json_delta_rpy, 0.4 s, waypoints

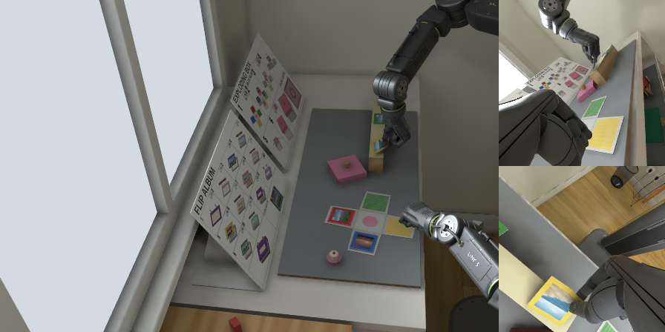R 453 -200 858, 48 3 -88, -87 -5 -48, 0, tips 12 32 104, 14 41 105, 6 37 55, -9 35 48, -18 34 44. L 365 72 826, 25 -32 -91, -58 71 -41, 0, tips 17 -37 67, 14 -40 105, 5 -37 63, -9 -34 55, -19 -32 50. Base. Camera 391 1156 1901, 26 -73 -63, -96 -25 -10

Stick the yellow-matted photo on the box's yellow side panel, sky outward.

{"right": {"position": {"x": 4.9, "y": -1.2, "z": 24.0}, "rotation": {"roll": 0.7, "pitch": -14.3, "yaw": -0.4}, "thumb": {"thumb_x": 1.1, "thumb_y": 7.8, "thumb_z": -2.3}, "index": {"index_x": 1.7, "index_y": -6.0, "index_z": -2.5}, "middle": {"middle_x": 0.0, "middle_y": 0.0, "middle_z": 0.5}, "ring": {"ring_x": -0.2, "ring_y": 0.2, "ring_z": -0.3}, "little": {"little_x": 0.3, "little_y": 0.0, "little_z": 0.0}}, "left": {"position": {"x": -0.1, "y": 0.0, "z": 0.0}, "rotation": {"roll": -0.1, "pitch": 0.0, "yaw": 0.0}, "thumb": {"thumb_x": 0.8, "thumb_y": -0.4, "thumb_z": 0.8}, "index": {"index_x": -0.6, "index_y": -0.6, "index_z": 0.0}, "middle": {"middle_x": 0.0, "middle_y": 0.0, "middle_z": -0.1}, "ring": {"ring_x": 0.0, "ring_y": 0.7, "ring_z": 0.7}, "little": {"little_x": 0.4, "little_y": 0.2, "little_z": 0.6}}}
